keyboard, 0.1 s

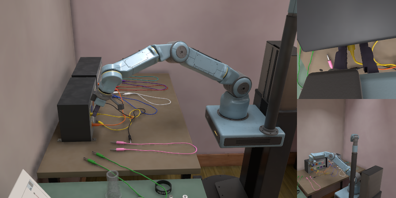R -227 618 1156, -42 91 -2, -6 0 100, 20. Base. Camera 748, 1 43 90, 100 -1 0

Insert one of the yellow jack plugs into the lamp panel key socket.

> d2 r5 s1 z6
